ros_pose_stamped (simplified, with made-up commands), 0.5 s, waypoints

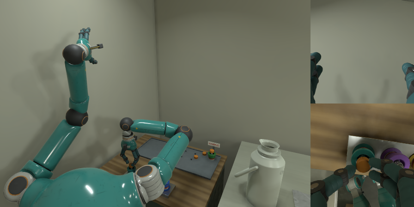R 428 -124 101, 0 1 -100, -39 -92 -1, 20, tips 0 -19 145, 12 18 147, -12 18 146. L 461 10 731, 100 2 8, 8 -12 -99, 126, tips 0 75 145, 12 -74 147, -12 -74 147. Base. Camera -484 -263 756, 94 -2 -33, -3 -100 -5
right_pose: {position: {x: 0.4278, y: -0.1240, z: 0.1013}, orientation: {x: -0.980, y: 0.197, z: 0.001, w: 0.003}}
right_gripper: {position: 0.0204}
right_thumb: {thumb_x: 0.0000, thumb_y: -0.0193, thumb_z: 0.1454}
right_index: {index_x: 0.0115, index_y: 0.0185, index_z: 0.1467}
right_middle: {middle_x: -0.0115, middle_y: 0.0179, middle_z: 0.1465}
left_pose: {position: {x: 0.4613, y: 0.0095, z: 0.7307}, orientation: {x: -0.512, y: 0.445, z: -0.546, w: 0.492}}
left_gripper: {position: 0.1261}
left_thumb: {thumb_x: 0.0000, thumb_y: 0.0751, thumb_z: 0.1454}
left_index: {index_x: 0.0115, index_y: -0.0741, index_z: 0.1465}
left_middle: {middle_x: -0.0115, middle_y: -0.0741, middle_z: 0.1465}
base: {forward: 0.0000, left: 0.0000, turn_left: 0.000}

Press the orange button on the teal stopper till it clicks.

right_pose: {position: {x: 0.4287, y: -0.1254, z: 0.1099}, orientation: {x: -0.980, y: 0.197, z: 0.001, w: 0.002}}
right_gripper: {position: 0.0039}
right_thumb: {thumb_x: 0.0000, thumb_y: -0.0103, thumb_z: 0.1453}
right_index: {index_x: 0.0115, index_y: 0.0092, index_z: 0.1467}
right_middle: {middle_x: -0.0115, middle_y: 0.0091, middle_z: 0.1465}
base: {forward: 0.0000, left: 0.0001, turn_left: 0.000}
